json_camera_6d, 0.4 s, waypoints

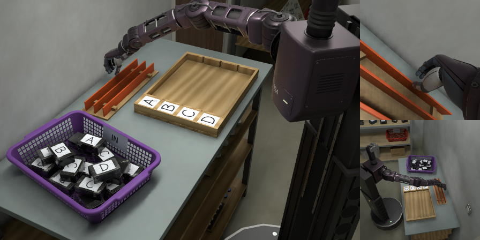R -263 -189 1641, -8 77 64, -90 -33 28, 16, tips 13 25 104, 18 53 105, 3 54 105, -10 54 102, -23 56 92. Base. Camera 924, 1 -79 -61
{"arm": {"position": [-0.263, -0.189, 1.641], "rotation": [-0.427, 0.551, -0.717, -0.901, -0.328, 0.285], "gripper": 0.016, "thumb": [0.013, 0.025, 0.104], "index": [0.018, 0.053, 0.105], "middle": [0.003, 0.054, 0.105], "ring": [-0.010, 0.054, 0.102], "little": [-0.023, 0.056, 0.092]}, "base": [0.000, 0.000, 0.000]}

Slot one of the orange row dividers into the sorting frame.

{"arm": {"position": [-0.264, -0.171, 1.646], "rotation": [-0.428, 0.547, -0.719, -0.904, -0.266, 0.336], "gripper": 0.015, "thumb": [0.012, 0.025, 0.104], "index": [0.018, 0.054, 0.105], "middle": [0.003, 0.054, 0.105], "ring": [-0.010, 0.055, 0.102], "little": [-0.023, 0.056, 0.092]}, "base": [0.000, 0.000, 0.000]}
